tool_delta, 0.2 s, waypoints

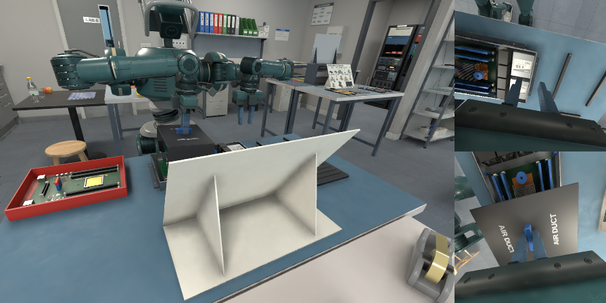R -131 265 687, -7 100 -3, 43 1 -90, 11. L 85 273 833, -1 100 0, 92 1 39, 33. Base. Camera 419, 2 44 90, 100 -5 0

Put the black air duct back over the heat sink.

R547502499500501500489 L516549488499501497500 B500500500
